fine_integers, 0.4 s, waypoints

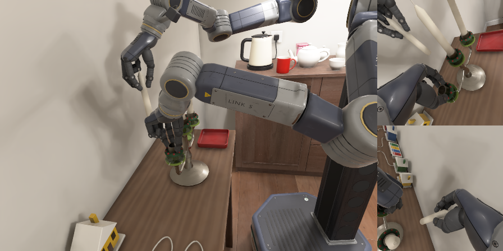R 630 122 1104, 0 0 -100, 89 46 0, 11, tips 15 32 125, 24 58 125, 6 58 126, -10 41 61, -21 40 55. L 551 241 971, 0 0 -100, -59 80 0, 23, tips 15 -27 125, 24 -64 126, 6 -65 125, -10 -40 66, -21 -39 59. Base. Camera 465 731 1288, 7 -88 -48, -99 -2 -11
62996,12209,110368,16242,26854,6,1082,1533,3216,12454,2410,5772,12544,576,5825,12569,-969,4128,6144,-2124,3996,5543,55096,24081,97135,-9812,29840,-79,2251,1484,-2696,12486,2397,-6412,12583,608,-6483,12544,-980,-4007,6572,-2120,-3905,5937,0,0,0

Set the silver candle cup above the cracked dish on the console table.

62993,12223,110386,16241,26855,6,0,1495,3611,12358,2314,5596,12503,569,5566,12470,-977,4144,6134,-2092,3994,5528,55074,24049,97136,-17248,26246,23,580,1628,-4012,12115,2290,-6007,12379,609,-5983,12317,-976,-4005,6080,-2073,-3904,5628,-8,12,-1
